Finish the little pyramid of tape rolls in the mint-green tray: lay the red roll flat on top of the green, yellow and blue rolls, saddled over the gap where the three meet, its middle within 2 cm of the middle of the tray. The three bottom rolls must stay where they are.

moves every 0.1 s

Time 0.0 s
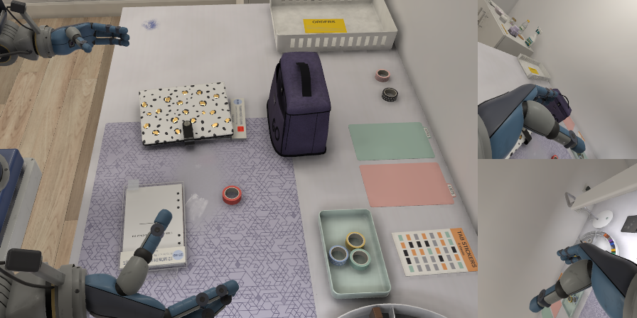C549 R487610313570487570568541440081t513490603i518589604m503590605r489590602e391544316 L432642454584489447446480419081t513510603i518411604m503411605r489410602e369565447

R499499500 L499499500
Rm500499500
Ri498500500m500484499r500491501
Ri496500500m500463488r500464495
Ri496500500m501453468r502446473
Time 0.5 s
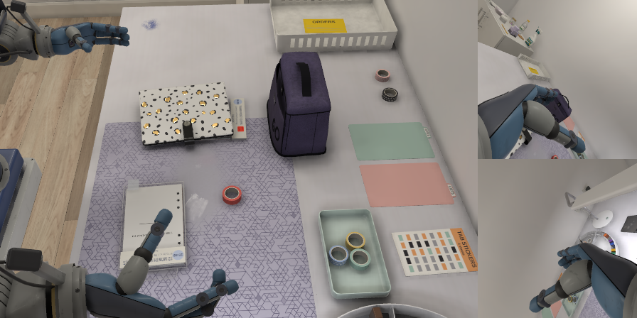C549 R487610314570487570568541440074t513490603i515589604m503562599r489566601e391544316 L432642454584489447446480419081t513510603i518411604m503411605r489410602e369565447

Ri497500500m502464463r502456456
Rm501484473r502480460
Rm501496488
Rm500499494
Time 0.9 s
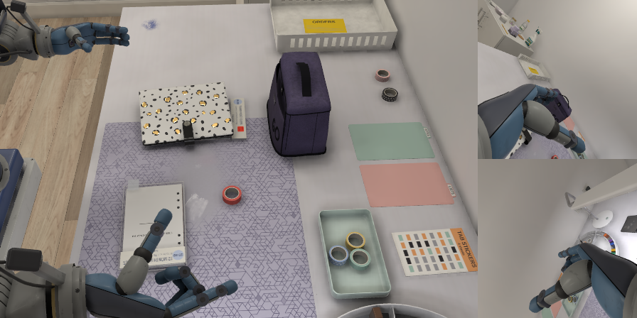C549 R487610313570487570568541440061t513490603i513589604m505537566r491534557e391544316 L432642455584489447446480419081t513510603i518411604m503411605r489410602e369565447

Rt500501500i500499500m500500496r500500497
R503504506498499500500t500512501i500489501r500500499
R510512516495498500500t500515503i500486503m500500498r500500498
R516520528492497501500t500507501i500492501m500500499r501500500
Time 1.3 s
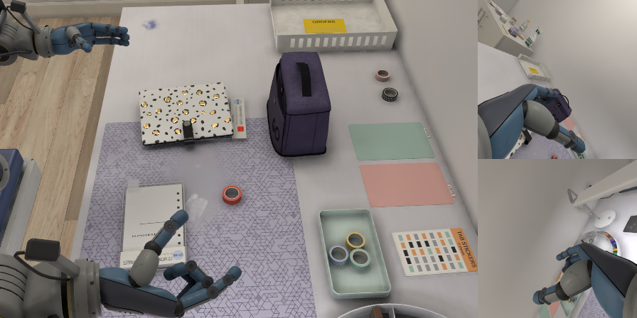C549 R491614318568491572569538439044t513501605i513578606m505537562r491534555e394545316 L432642454584489447446480419081t513510603i518411604m503411605r489410602e369565447

R518525536490496501500t500507501i500492501
R515528542489495502500t501521499i501479499m500500498r500500498
R510529545488495502500t500504500i500496500m500499500r499500500
R504529546488495501500t501517498i501484498m500500498r499500498
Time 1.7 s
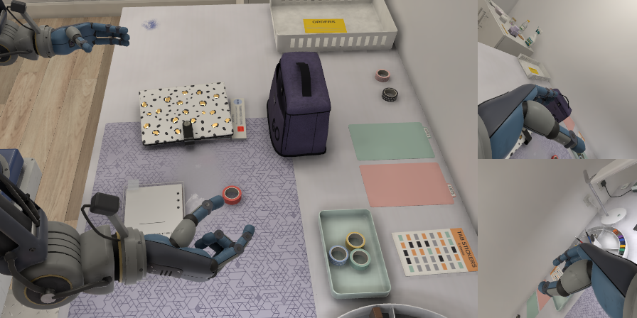C549 R496627337563505577573530438026t513512606i513565606m505536561r491534554e407548321 L432642454584489447446480419081t513510603i518411604m503411605r489410602e369565447

R499530545489495501500t499488499i499514499m500500501r500500501
R495530545489495502500
R492531545488495502500
R489532543488495501500
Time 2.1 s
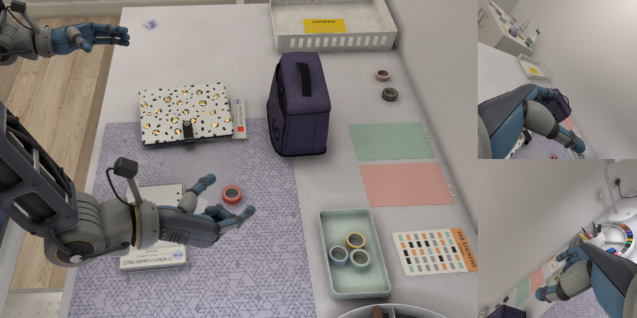C549 R494641356557520580577521440042t512503605i513577605m505537562r492534555e416553330 L432642455584489447446480419081t513510603i518411604m503411605r489410602e369565447

R487533541489495501500e518515532
R487534540489495502500
R489535540488495501500
R493536540488495501500
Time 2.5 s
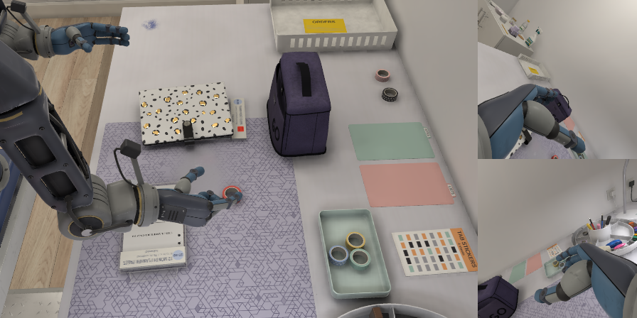C549 R490657374550535579581512443043t512501605i513577605m505537562r492534555e424560344 L432642455584489447446480419081t513510603i518411604m503411605r489410602e369565447

R498537540489495502500
R501538539489495502500
R501539538488495501500
R502541536488495501500
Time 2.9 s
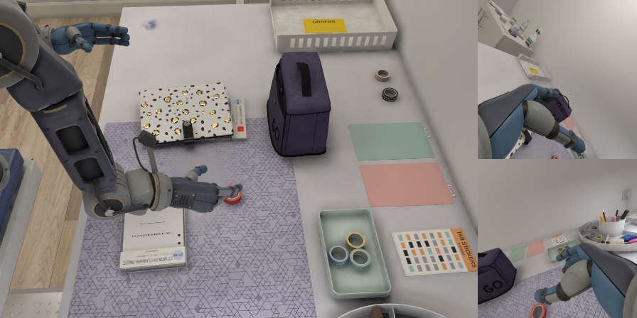C549 R490674391544550575585504448043t512501605i513577605m505537562r492534555e430572359 L432642455584489447446480419081t513510603i518411604m503411605r489410602e369565447

R502543533489495502500e507534536
R503543529491496501500e506536533
R502542524494498500500
R502537517
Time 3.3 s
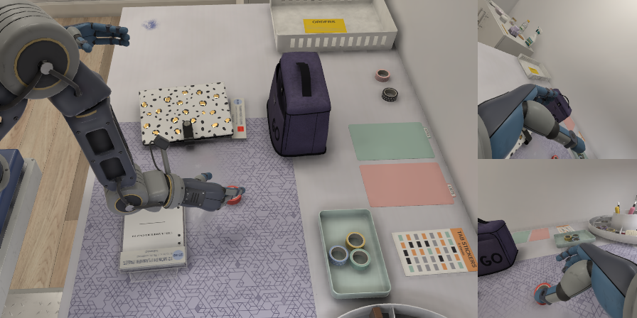C549 R491694403539559571587500451043t512501605i513577605m505537562r492534555e433588372 L432642455584489447446480419081t513510603i518411604m503411605r489410602e369565447

R502530511
R501519505500500500500
R500507501
R499500500
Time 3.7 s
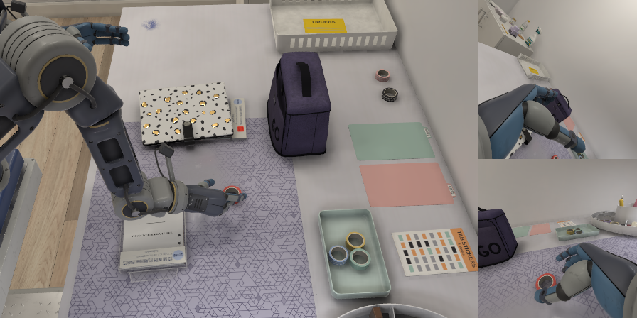C549 R492701405540559571587500451043t512501605i513577605m505537562r492534555e436596376 L432642455584489447446480419081t513510603i518411604m503411605r489410602e369565447

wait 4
R499498499
hold
R499498499
hold
hold
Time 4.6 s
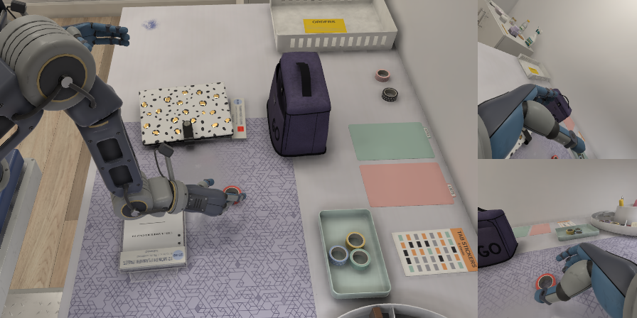C549 R492700405539559571587500451043t512501605i513577605m505537562r492534555e436596376 L432642455584489447446480419081t513510603i518411604m503411605r489410602e369565447

R502507503i500499500
R504515507t501510500i501489500m500500499r500500499
R504518507t500503500i500497500m500500501r500500501
R503515506t501514500i501487500m500500499r500500499
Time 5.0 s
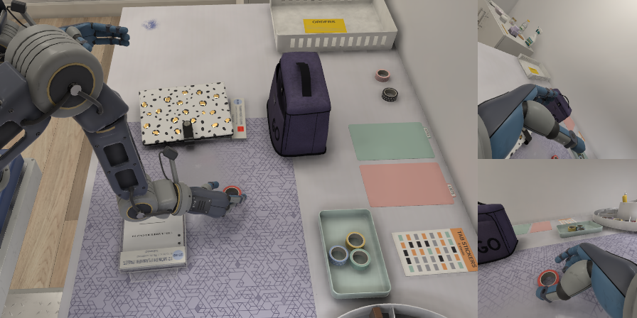C549 R493706407539559571587500451035t513507605i513571605m505537562r492534555e437601378 L432642455584489447446480419081t513510603i518411604m503411605r489410602e369565447

R502513505t500498500i500503500m500500501r500500501
R501511503
R500506501i499507500
hold
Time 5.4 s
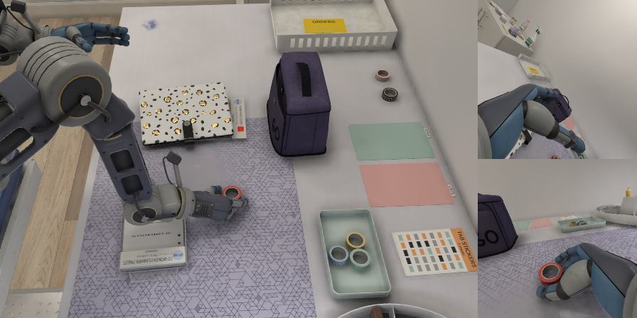C549 R494711409539559571587500451037t513506605i513573606m505537563r492534556e438606379 L432642455584489447446480419081t513510603i518411604m503411605r489410602e369565447

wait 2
Rt500504500i500496500
hold
Rt500504500
Rt500504500i500496500
Ri500496500
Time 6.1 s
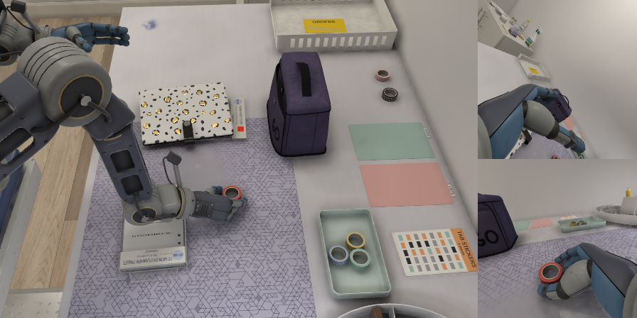C549 R494710409539559571587500451031t513510605i513569606m505537563r492534556e438606379 L432642455584489447446480419081t513510603i518411604m503411605r489410602e369565447

Rt500503500i500496500
Rt500504500i500495500
Rt500504500i500495500
Rt500504500i500494500
Rt500501500i500497500
Rt500507499i501492499m500500498r500500499
Rt500513498i501487497m500500497r500500497
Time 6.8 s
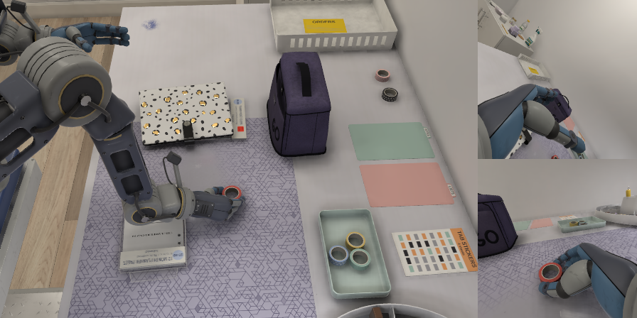C549 R494710409539559571587500451024t513513605i513563606m505537562r492534555e438606379 L432642455584489447446480419081t513510603i518411604m503411605r489410602e369565447

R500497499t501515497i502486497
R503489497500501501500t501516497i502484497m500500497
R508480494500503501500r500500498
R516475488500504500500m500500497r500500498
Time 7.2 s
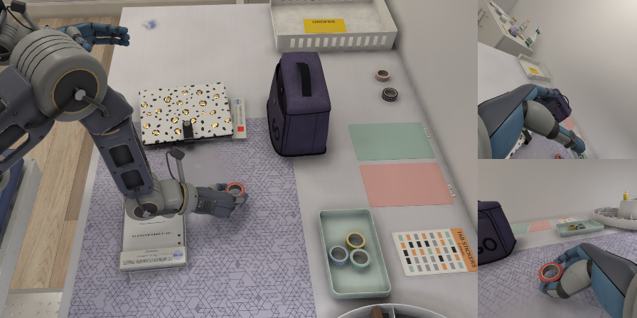C549 R497705407541559570586501449023t513514605i513563606m505537558r492534552e438602377 L432642455584489447446480419081t513510603i518411604m503411605r489410602e369565447

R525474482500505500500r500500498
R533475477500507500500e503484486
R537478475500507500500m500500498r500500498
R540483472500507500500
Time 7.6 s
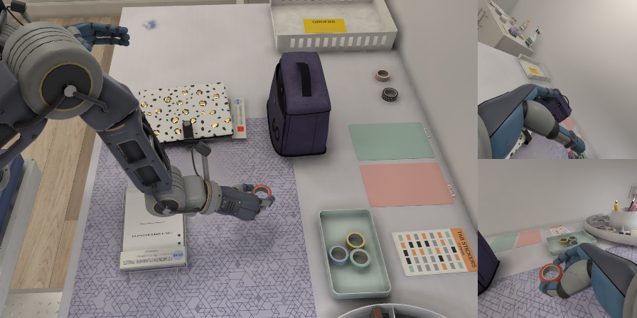C549 R512696397547559565581501441016t513519604i514557605m505537556r492534550e440595371 L432642455584489447446480419081t513510603i518411604m503411605r489410602e369565447

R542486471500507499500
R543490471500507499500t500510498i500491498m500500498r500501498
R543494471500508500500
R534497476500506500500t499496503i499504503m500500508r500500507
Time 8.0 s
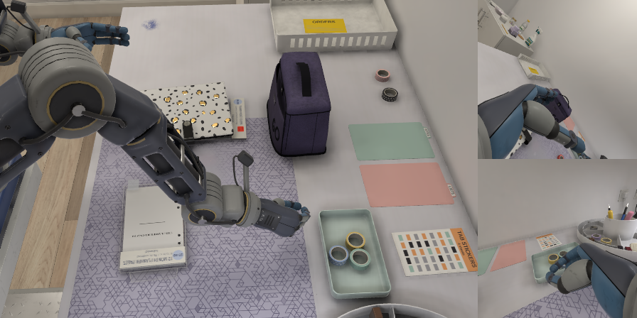C549 R531692385554559560574500433000t513532602i514544602m505537554r492535548e445596364 L432642455584489447446480419081t513510603i518411604m503411605r489410602e369565447

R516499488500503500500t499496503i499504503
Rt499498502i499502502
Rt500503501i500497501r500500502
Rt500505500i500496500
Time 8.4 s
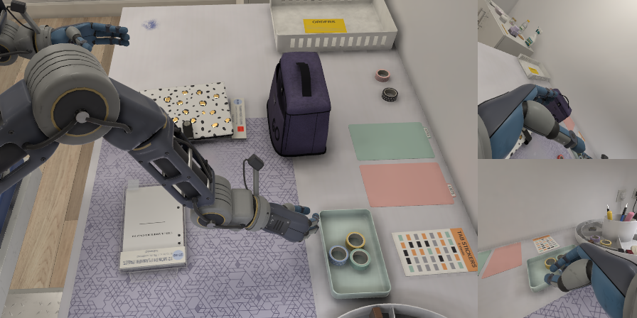C549 R533693383555559559573500432000t513530605i513548606m505537562r492534556e447597362 L432642455584489447446480419081t513510603i518411604m503411605r489410602e369565447

Rt500505500i501494500
R498499500t500498500i500499500
R489497504500498500500t500483500i499518500
R478495508500496500500t500471500i499530500
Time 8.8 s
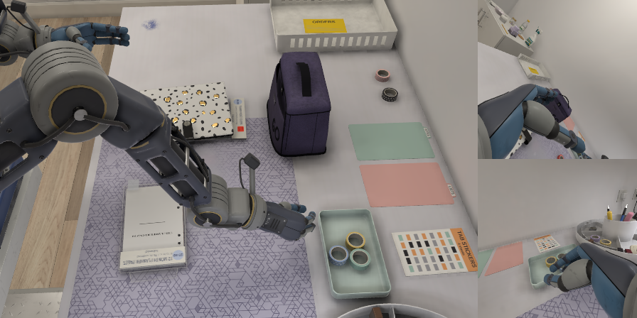C549 R530692384554559560574500433009t513524605i513553606m505537563r492534556e446597363 L432642455584489447446480419081t513510603i518411604m503411605r489410602e369565447

R467494513500495500500t500473500i499530499
R459495517500494500500
R456498519500494500500
R457502519500494500500
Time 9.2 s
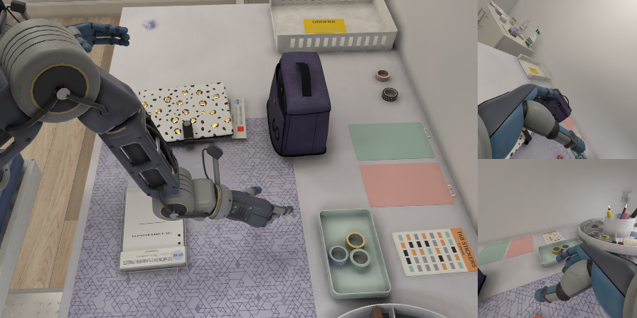C549 R513691392549559564580500439043t512501605i512577605m505537563r492534556e441591365 L432642455584489447446480419081t513510603i518411604m503411605r489410602e369565447

R462509518500494500500
R470515516500494499500
R481519512
R491520508500498500500
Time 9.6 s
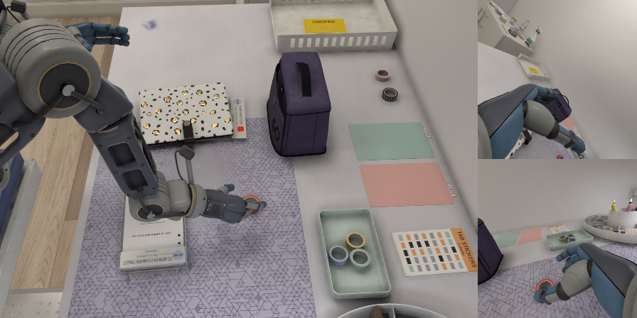C549 R502698398545559567583500445044t513501605i512578605m505537563r492534556e439594370 L432642455584489447446480419081t513510603i518411604m503411605r489410602e369565447

R497513504e502512507
hold
hold
hold
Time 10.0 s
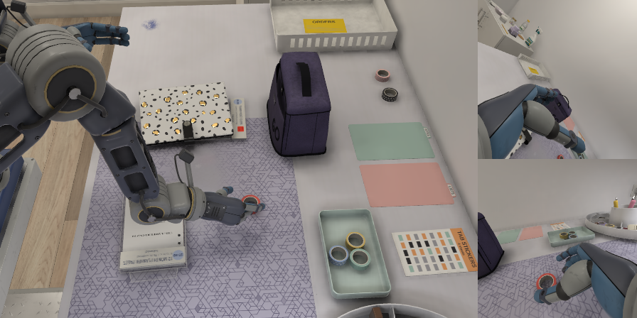C549 R502700399544559567584500445044t513501605i512578605m505537563r492534556e440597372 L432642455584489447446480419081t513510603i518411604m503411605r489410602e369565447

R502507502
R505515505
R505517506
R503515505501500500500
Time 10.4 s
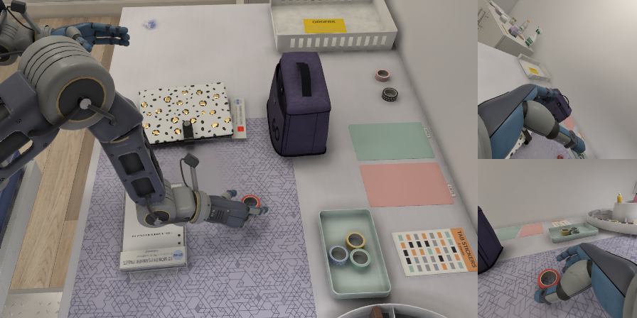C549 R504706401544559567584500445044t513501605i512578605m505537563r492534556e442602373 L432642455584489447446480419081t513510603i518411604m503411605r489410602e369565447

R502513504
R501510502
R500506501
hold
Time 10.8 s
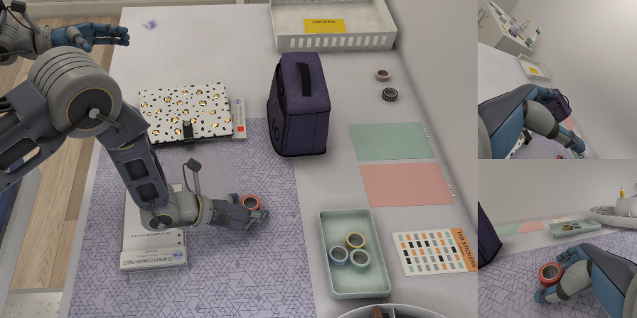C549 R504711402544559568584500445044t513501605i512578605m505537563r492534556e443607374 L432642455584489447446480419081t513510603i518411604m503411605r489410602e369565447

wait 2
Rt500504500i500494500
hold
Ri500494500
Rt500503500i500494500
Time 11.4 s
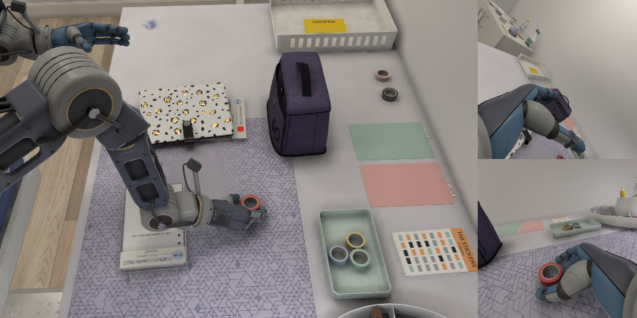C549 R504710402544559568584500445037t513504605i512571605m505537563r492534556e443607374 L432642455584489447446480419081t513510603i518411604m503411605r489410602e369565447

Rt500503500i500495500
Rt500503500i500495500
Rt500503500i500495500
Rt500503500i500495500
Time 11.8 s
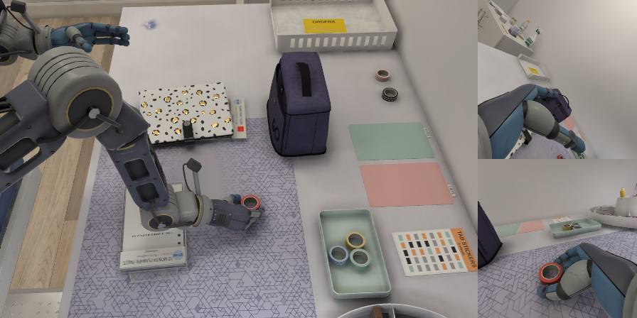C549 R504710402544559568584500445031t512508605i512565605m505537563r492534556e443607374 L432642455584489447446480419081t513510603i518411604m503411605r489410602e369565447

Rt500504500i500495500
Rt500504500i500495500
Rt500504500i500495500
Rt500502500i500498500
Rt501508499i501493499m500500498r500500498
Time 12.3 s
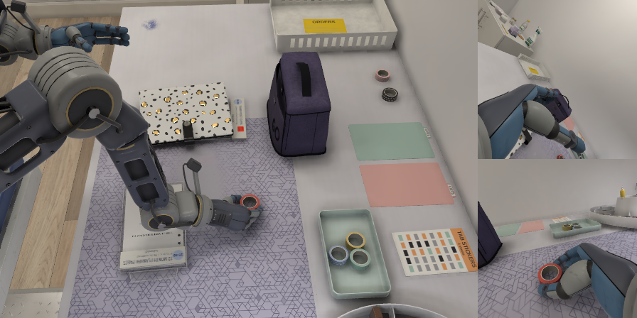C549 R504710402544559568584500445026t513510605i512562606m505537562r492534556e443607374 L432642455584489447446480419081t513510603i518411604m503411605r489410602e369565447

Rt501513498i502488497m500500497
R501494498500501500500t501515498i502486497r500500497
R505484496500502500500t501515497i502484496m500500497
R511475492500504500500r500500498
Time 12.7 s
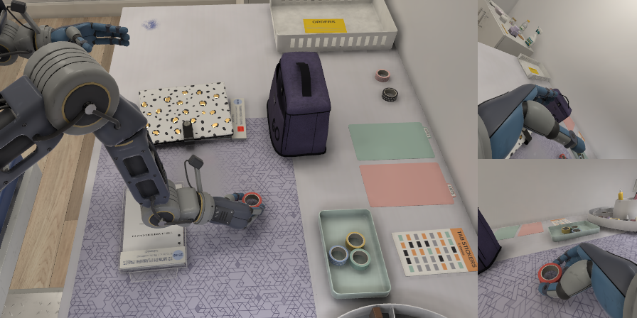C549 R506706401545559567583500444024t513512604i513561605m505537559r492534553e442605374 L432642455584489447446480419081t513510603i518411604m503411605r489410602e369565447

R519471486500505500500t501515498m500500497r500500498
R528472480500506500500r500500498
R535475476500506500500
R539480473500506500500m500500498r500500498e506494486
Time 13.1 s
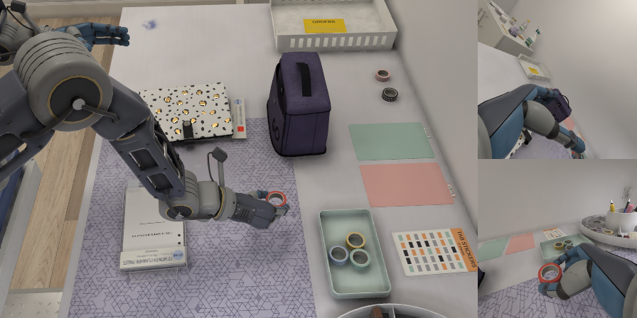C549 R519696392551559563577501437024t513512604i513560605m505537556r492534550e443597367 L432642455584489447446480419081t513510603i518411604m503411605r489410602e369565447

R541485471500507499500e508500487
R543491471500507499500
R543496470500507500500m500500498r500501498
R541501471500507500500
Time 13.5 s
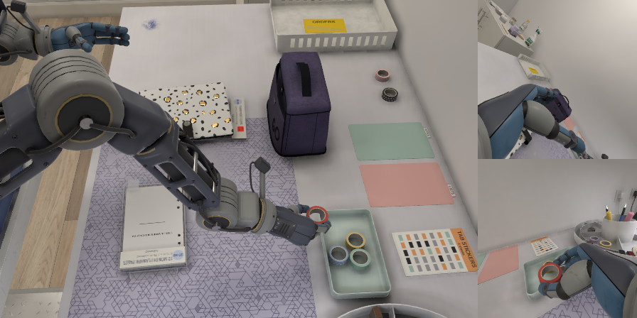C549 R538693380557559557570500429024t513512604i513560605m505537554r492534548e448599361 L432642455584489447446480419081t513510603i518411604m503411605r489410602e369565447

R538504474500506500500
R532508478500505500500
R524510483500504500500m500501499r500501499
R514508489
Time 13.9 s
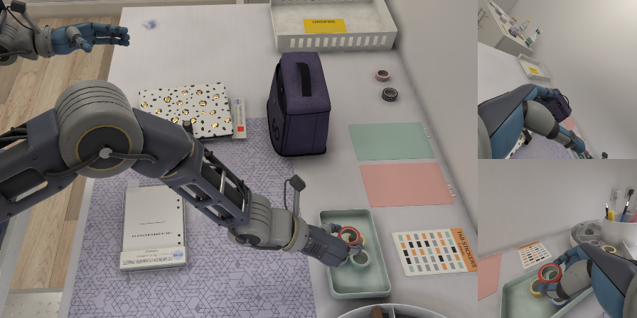C549 R551697371561559553566500424025t513512604i513560605m505537553r492535547e454608357 L432642455584489447446480419081t513510603i518411604m503411605r489410602e369565447

R505503495500501499500
R501499498500501499500
hold
R499499500
hold
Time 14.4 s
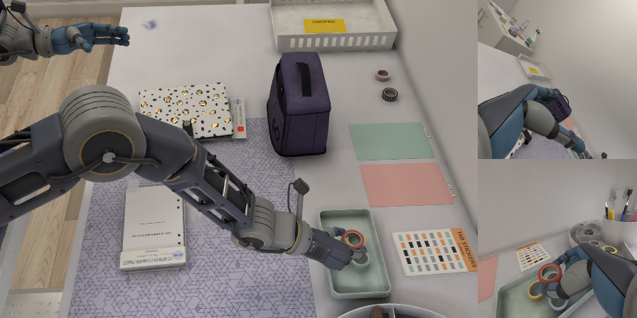C549 R552697370562559552565500424025t513512604i513560605m505538553r492536547e454609357 L432642455584489447446480419081t513510603i518411604m503411605r489410602e369565447

hold
R501504501
R502510503
R502512503
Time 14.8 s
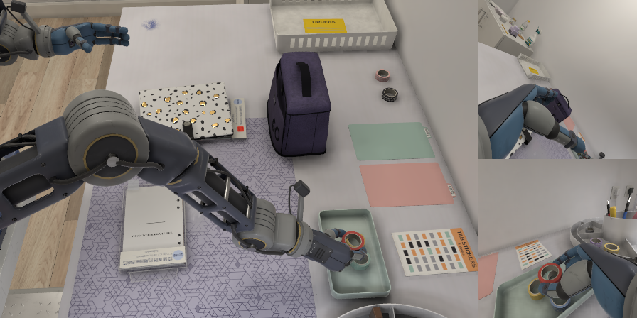C549 R553700371562559552565500424025t513512604i513560605m505538552r492536547e455612358 L432642455584489447446480419081t513510603i518411604m503411605r489410602e369565447

R502510502
R501510501
R500509501
R500507500
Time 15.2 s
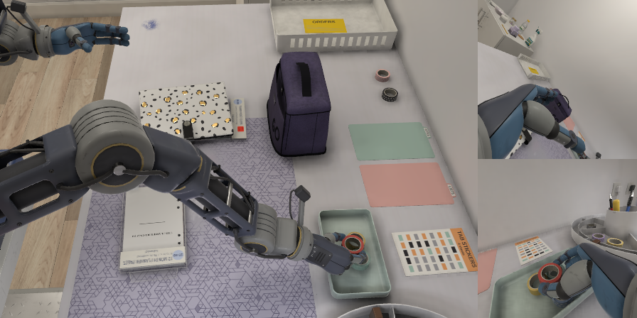C549 R553705372562559552565500424025t513512604i513560605m505538552r492536547e456617358 L432642455584489447446480419081t513510603i518411604m503411605r489410602e369565447

R500506500
hold
hold
hold
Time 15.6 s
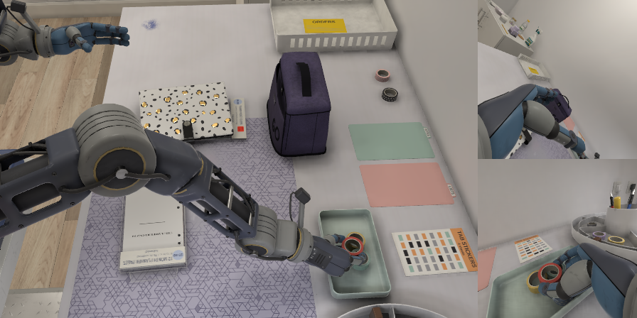C549 R554706372562559552565500424025t513512604i513560605m505538552r492536547e456618358 L432642455584489447446480419081t513510603i518411604m503411605r489410602e369565447

Rt501508499i500492498
Rt501500500i500499500
Rt500498500i500502500
Rt500496500i501504500
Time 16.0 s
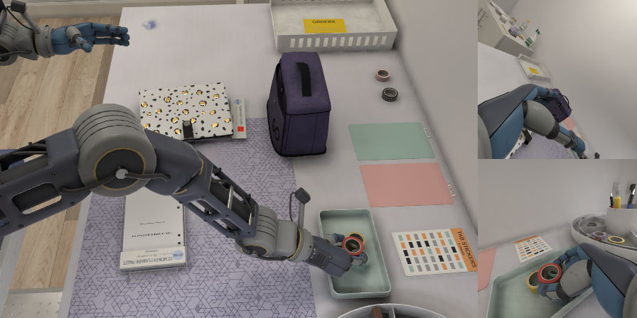C549 R554706372562559552565500424028t513510604i513562605m505538552r492536547e456618358 L432642455584489447446480419081t513510603i518411604m503411605r489410602e369565447

Rt499491500i500513500m500499502r500499502
Ri500512500m500499506r500499504
Rt500497500m500498506r500499504
Ri500502500m500499506r500499505
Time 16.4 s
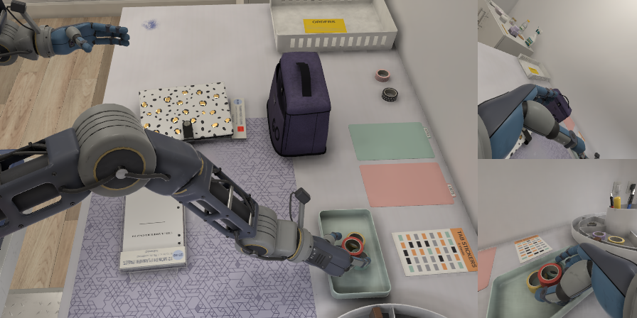C549 R554706372562559552565500424040t513503605i513574605m505536558r492535551e456618358 L432642455584489447446480419081t513510603i518411604m503411605r489410602e369565447

R498493499m500500504r500499505
R495483497t500501500m500501503
R490472495m500501502
R483464493r500500501e489460498
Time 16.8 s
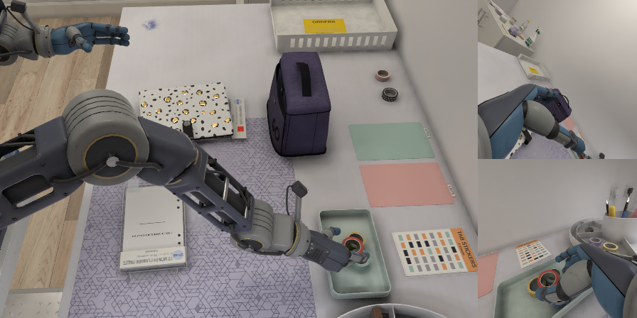C549 R551698371562559552565500424039t513504605i513574605m505537562r492534555e455612358 L432642455584489447446480419081t513510603i518411604m503411605r489410602e369565447

R474460492501500500500e485454497
R466460491e482451495
R463464490e481455493
R465470491e481462493
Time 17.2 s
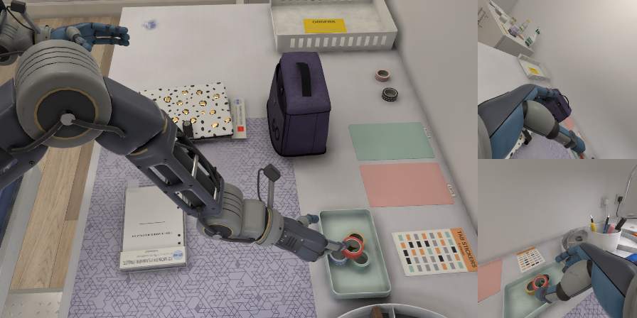C549 R537682367562558553565500424039t513504605i513574605m505537562r492534555e447591355 L432642455584489447446480419081t513510603i518411604m503411605r489410602e369565447

R474480494501500499500e486475495
R487491497
hold
hold
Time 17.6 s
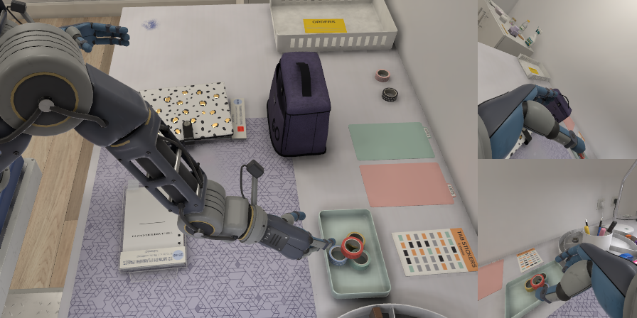C549 R532679366562557553565500424039t513504605i513574605m505537562r492534555e444585354 L432642455584489447446480419081t513510603i518411604m503411605r489410602e369565447

hold
hold
hold
hold
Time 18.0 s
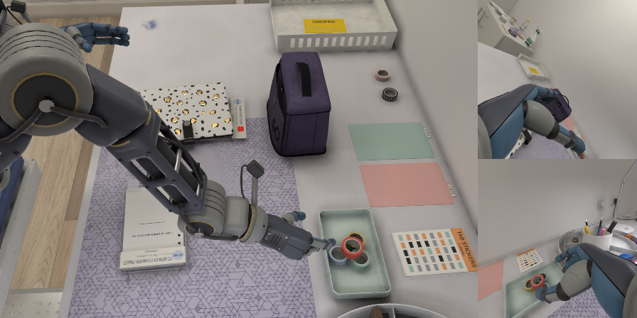C549 R532679366562557553565500424039t513504605i513574605m505537562r492534555e444585354 L432642455584489447446480419081t513510603i518411604m503411605r489410602e369565447

hold
hold
hold
hold
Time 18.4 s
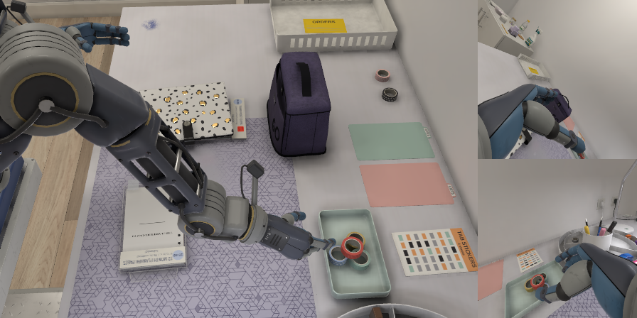C549 R532679366562557553565500424039t513504605i513574605m505537562r492534555e444585354 L432642455584489447446480419081t513510603i518411604m503411605r489410602e369565447

done
